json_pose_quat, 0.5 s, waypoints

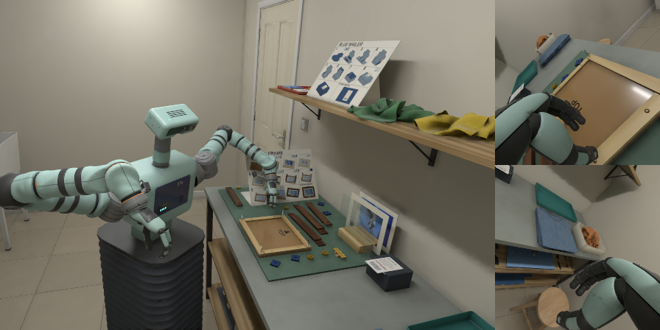R 407 -357 1154, 0 0 -100, 100 3 0, 33, tips 13 17 105, 20 62 105, 6 62 105. L 298 466 930, -4 -3 -100, -76 65 1, 32, tips 12 -17 104, 20 -62 106, 5 -62 105. Base. Camera 960 -846 1635, -49 81 -33, 84 54 5
{"right": {"position": [0.407, -0.357, 1.154], "rotation": [0.000, 0.696, 0.718, 0.000], "gripper": 0.033, "thumb": [0.013, 0.017, 0.105], "index": [0.020, 0.062, 0.105], "middle": [0.006, 0.062, 0.105]}, "left": {"position": [0.298, 0.466, 0.930], "rotation": [0.026, 0.418, -0.908, 0.005], "gripper": 0.032, "thumb": [0.012, -0.017, 0.104], "index": [0.020, -0.062, 0.106], "middle": [0.005, -0.062, 0.105]}, "base": [0.000, 0.000, 0.000]}

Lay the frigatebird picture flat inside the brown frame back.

{"right": {"position": [0.407, -0.356, 1.154], "rotation": [0.000, 0.698, 0.716, 0.000], "thumb": [0.013, 0.017, 0.104], "middle": [0.006, 0.061, 0.105]}, "left": {"position": [0.298, 0.467, 0.933], "rotation": [0.023, 0.416, -0.909, 0.006], "thumb": [0.013, -0.016, 0.104], "index": [0.020, -0.061, 0.106]}, "base": [0.002, -0.001, 0.000]}
